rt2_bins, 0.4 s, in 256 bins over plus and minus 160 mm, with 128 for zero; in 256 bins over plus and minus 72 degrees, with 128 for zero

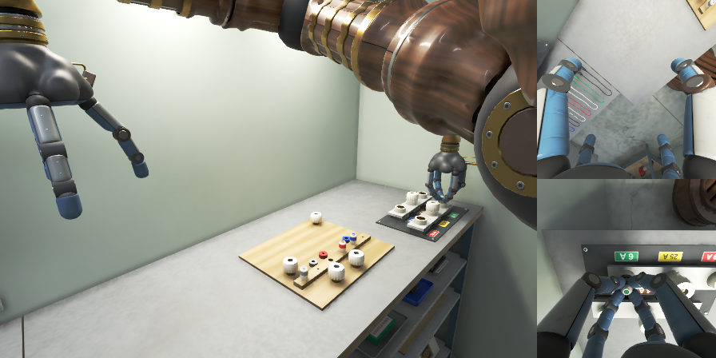R 446 -706 73, -1 0 -100, 70 71 -1, 15, tips 0 -17 178, 17 0 178, 0 18 178, -17 0 178. L 578 453 391, 0 0 -100, 0 -100 0, 195, tips 0 110 179, 110 0 179, 0 -110 179, -110 0 179. Base. Camera 95 468 501, 74 -61 -30, -65 -76 -5

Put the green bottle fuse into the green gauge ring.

0 128 128 122 128 128 128 254 128 126 129 132 127 130 128 131 130 125 129 130 128 128 128 128 128 128 0 128 128 128 128 128 128 128 128 128 128 128 128 128 128 128
